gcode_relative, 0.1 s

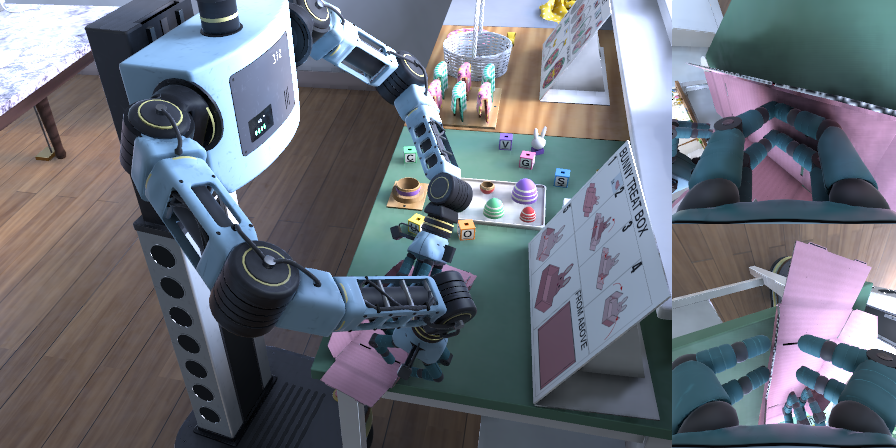R 399 -149 771, -38 16 -91, -92 1 38, 23, tips 19 -19 109, 19 20 109, -19 20 109, -19 -22 110. L 360 26 748, -14 -67 -73, 16 71 -68, 0, tips 19 -4 126, 19 -11 132, -19 -11 132, -19 -4 126. Base. Camera 647 -873 1648, -35 72 -60, 92 39 -7

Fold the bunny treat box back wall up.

T1 G91 G1 X-6.7 Y0.7 Z-0.9 A-2.7 B-1.9 C1.4 S23.1
T2 G91 G1 X0.0 Y0.0 Z0.0 A0.0 B0.0 C0.0 S0.2
